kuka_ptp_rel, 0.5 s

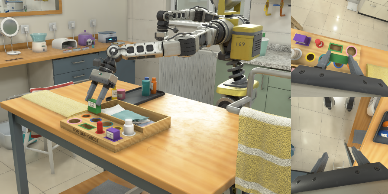R joints 100 10 -92 86 -80 90 -121, 429 25 183, 0 1 -100, -31 95 1, 75. L joints 101 101 -107 66 63 -62 -124, 252 816 122, 8 56 -83, 99 -13 1, 54. Torso joints 434. Base. Camera -643 1752 553, 54 -78 -31, -82 -57 1

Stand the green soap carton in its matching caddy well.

R: PTP_REL {A1 0.02, A2 0.03, A3 0.01, A4 0.09, A5 0.00, A6 -0.01, A7 0.06}
L: PTP_REL {A1 -6.57, A2 -10.93, A3 -10.04, A4 -24.48, A5 21.76, A6 13.98, A7 -13.34}
L: GRIP(51.0)
